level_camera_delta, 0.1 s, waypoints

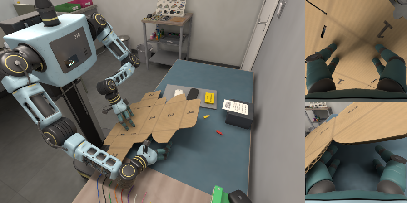R -2 634 424, 55 26 79, 82 0 -57, 83, tips 19 -49 131, 19 50 131, -19 50 131, -19 -50 131. L -160 650 571, 37 91 -18, -18 26 95, 84, tips 19 50 131, 19 -50 131, -19 -51 131, -19 50 131. Base. Camera 1467, -4 67 74, 100 6 0

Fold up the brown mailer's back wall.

R501500500500500500501t500499500i500500500m500500500r500500500 L505503498517499528501i500500500m500501500r500500499 B500500500
